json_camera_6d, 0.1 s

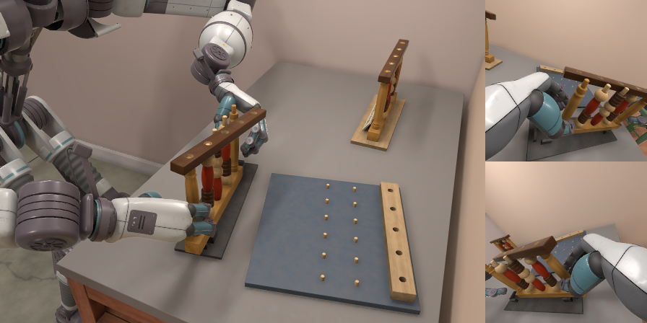R -92 88 768, 31 3 95, 93 21 -31, 17, tips 21 39 153, 29 76 155, 6 76 154. L -19 -37 974, -20 92 -32, -97 -14 20, 35, tips 22 -30 153, 34 -86 154, 9 -87 154. Base. Camera 627, 0 -82 -57
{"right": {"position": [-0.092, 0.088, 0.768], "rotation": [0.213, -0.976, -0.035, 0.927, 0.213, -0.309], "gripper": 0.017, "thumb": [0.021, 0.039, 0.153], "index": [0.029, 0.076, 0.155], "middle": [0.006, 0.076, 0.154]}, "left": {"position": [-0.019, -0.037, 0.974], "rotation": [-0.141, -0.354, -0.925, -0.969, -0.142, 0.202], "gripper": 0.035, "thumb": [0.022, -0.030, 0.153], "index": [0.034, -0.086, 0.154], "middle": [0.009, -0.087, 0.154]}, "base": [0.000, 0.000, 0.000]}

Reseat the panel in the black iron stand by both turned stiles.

{"right": {"position": [-0.093, 0.088, 0.768], "rotation": [0.213, -0.976, -0.035, 0.927, 0.213, -0.309], "gripper": 0.002, "thumb": [0.024, 0.056, 0.148], "index": [0.029, 0.062, 0.150], "middle": [0.006, 0.070, 0.152]}, "left": {"position": [-0.020, -0.036, 0.973], "rotation": [-0.140, -0.354, -0.925, -0.969, -0.142, 0.202], "gripper": 0.032, "thumb": [0.021, -0.030, 0.153], "index": [0.034, -0.087, 0.154], "middle": [0.009, -0.086, 0.154]}, "base": [0.000, 0.000, 0.000]}
